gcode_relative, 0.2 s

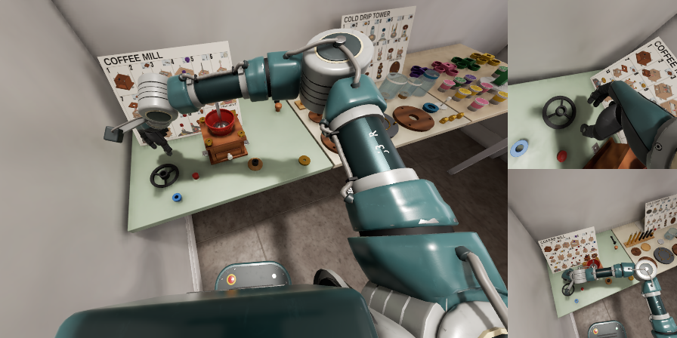R 481 256 120, -3 1 -100, 62 79 -1, 45, tips 15 15 125, 24 74 126, 6 75 126, -10 40 66, -21 39 59. Base. Camera 124 -5 521, 54 -4 -84, -7 -100 0

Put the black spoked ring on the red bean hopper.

G91 G1 X-18.5 Y19.8 Z-36.3 A-0.2 B-0.7 C5.3 S32.1
M100 (thumb) 0.5 10.0 -3.0
M100 (index) -1.0 -8.4 -2.0
M100 (middle) 0.0 -7.3 -2.5
M100 (ring) 0.0 0.0 -1.1
